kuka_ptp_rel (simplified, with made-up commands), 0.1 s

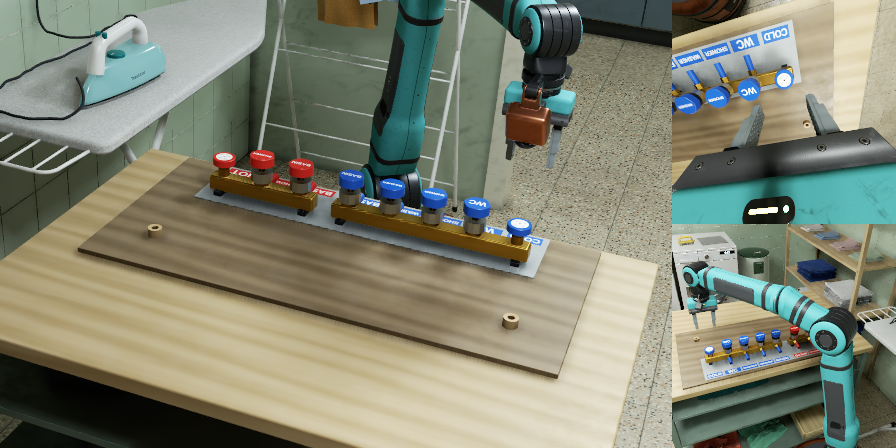R joints -46 7 83 0 90 37, 521 480 227, 0 0 -100, -16 99 0, 59. Base. Camera 2171 1005 1004, -77 -42 -48, -50 86 6

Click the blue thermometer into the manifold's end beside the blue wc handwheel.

PTP_REL {A1 0.03, A2 -0.02, A3 -0.08, A4 0.00, A5 0.10, A6 -0.03}
